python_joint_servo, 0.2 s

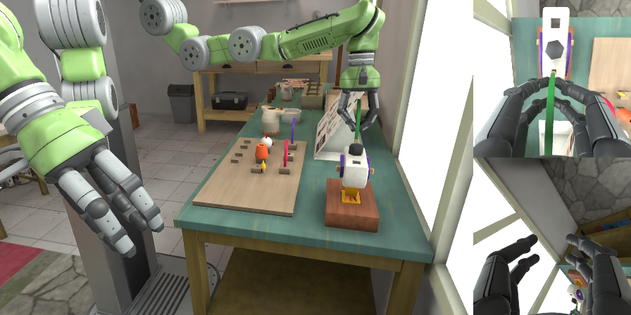R joints 62 2 58 80 102 -158 -120, 410 -551 274, 57 -2 -82, -69 53 -49, 44, tips 19 -30 147, 18 30 146, -18 30 146, -18 -30 147. L joints -11 49 38 20 54 -128 59, 682 40 214, 5 -15 -99, -100 0 -5, 1, tips 18 8 145, 18 -9 145, -18 -5 145, -18 4 146. Torso joints 688. Base. Camera 611 -791 490, -27 87 -41, 96 28 -4
right.servo_j([1.084, 0.028, 1.016, 1.395, 1.777, -2.749, -2.098])
right.gripper.move(0.044)
right.move_thumb(0.019, -0.030, 0.147)
right.move_index(0.018, 0.030, 0.146)
right.move_middle(-0.018, 0.030, 0.146)
right.move_ring(-0.018, -0.030, 0.147)
left.servo_j([-0.198, 0.856, 0.663, 0.343, 0.937, -2.229, 1.028])
left.gripper.move(0.001)
left.move_thumb(0.018, 0.008, 0.145)
left.move_index(0.018, -0.009, 0.145)
left.move_middle(-0.018, -0.005, 0.145)
left.move_ring(-0.018, 0.004, 0.146)
torso.move(0.688)
base.move(0.000, 0.000, 0.000)

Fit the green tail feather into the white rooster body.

right.servo_j([1.083, 0.030, 1.012, 1.395, 1.774, -2.747, -2.100])
right.move_index(0.018, 0.030, 0.147)
right.move_middle(-0.018, 0.030, 0.147)
left.servo_j([-0.201, 0.847, 0.645, 0.357, 0.919, -2.205, 1.005])
left.gripper.move(0.000)
left.move_thumb(0.018, -0.023, 0.124)
left.move_index(0.018, 0.035, 0.111)
left.move_middle(-0.018, 0.037, 0.109)
left.move_ring(-0.018, -0.040, 0.107)
